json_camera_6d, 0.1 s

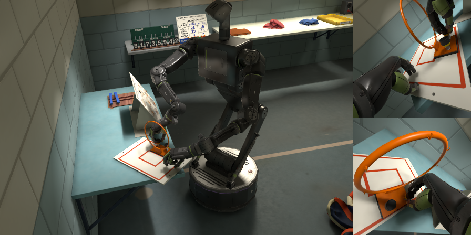R -102 126 1681, -4 88 48, -100 -2 -4, 22, tips 14 29 125, 24 66 126, 6 65 125, -10 40 64, -21 39 57. L -25 241 1535, -36 79 51, 93 36 10, 29, tips 15 -25 124, 24 -69 125, 6 -70 125, -10 -40 66, -22 -39 59. Base. Camera 1724, -6 -86 -51
{"right": {"position": [-0.102, 0.126, 1.681], "rotation": [0.025, 0.477, -0.879, -0.999, -0.021, -0.039], "gripper": 0.022, "thumb": [0.014, 0.029, 0.125], "index": [0.024, 0.066, 0.126], "middle": [0.006, 0.065, 0.125], "ring": [-0.010, 0.040, 0.064], "little": [-0.021, 0.039, 0.057]}, "left": {"position": [-0.025, 0.241, 1.535], "rotation": [0.098, -0.506, 0.857, 0.929, 0.355, 0.103], "gripper": 0.029, "thumb": [0.015, -0.025, 0.124], "index": [0.024, -0.069, 0.125], "middle": [0.006, -0.070, 0.125], "ring": [-0.010, -0.040, 0.066], "little": [-0.022, -0.039, 0.059]}, "base": [0.000, 0.000, 0.000]}

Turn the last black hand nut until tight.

{"right": {"position": [-0.103, 0.126, 1.681], "rotation": [0.482, 0.430, -0.763, -0.875, 0.202, -0.439], "gripper": 0.030, "thumb": [0.014, 0.025, 0.125], "index": [0.024, 0.069, 0.126], "middle": [0.006, 0.069, 0.125], "ring": [-0.010, 0.040, 0.065], "little": [-0.021, 0.039, 0.059]}, "left": {"position": [-0.023, 0.248, 1.541], "rotation": [0.100, -0.508, 0.856, 0.931, 0.351, 0.100], "gripper": 0.043, "thumb": [0.014, -0.012, 0.125], "index": [0.024, -0.069, 0.125], "middle": [0.006, -0.070, 0.125], "ring": [-0.010, -0.040, 0.066], "little": [-0.021, -0.039, 0.060]}, "base": [0.000, 0.000, 0.000]}
